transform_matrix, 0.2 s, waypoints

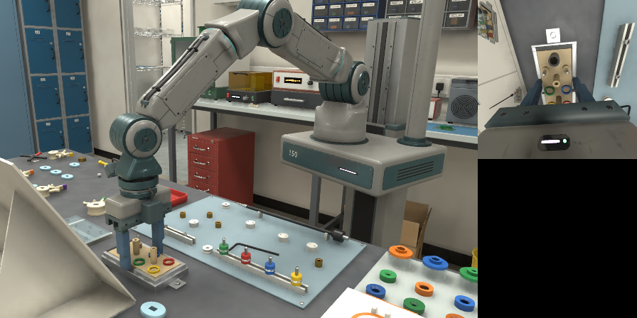R 697 103 22, 0 0 -100, -96 -29 0, 62. Camera 922 724 385, -56 -79 -27, -82 57 2
matrix: 0.290 -0.957 0.003 0.697 -0.957 -0.290 0.001 0.103 0.000 -0.003 -1.000 0.022; gripper: 0.062

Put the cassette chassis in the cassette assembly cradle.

matrix: 0.276 -0.961 0.006 0.697 -0.961 -0.276 0.001 0.103 0.001 -0.006 -1.000 0.022; gripper: 0.074
